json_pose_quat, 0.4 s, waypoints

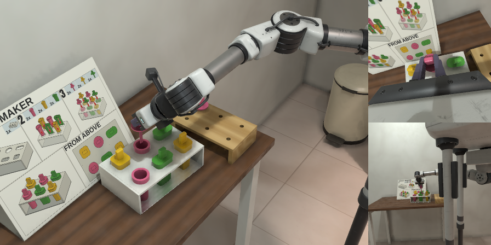R 417 721 184, 64 29 -71, 41 -91 0, 21. Base. Camera -527 980 998, 71 -29 -65, -38 -92 -1
{"arm": {"position": [0.417, 0.721, 0.184], "rotation": [0.080, -0.903, -0.196, -0.374], "gripper": 0.021}, "base": [0.000, 0.000, 0.000]}

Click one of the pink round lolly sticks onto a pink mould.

{"arm": {"position": [0.417, 0.721, 0.134], "rotation": [0.077, -0.904, -0.198, -0.372], "gripper": 0.009}}
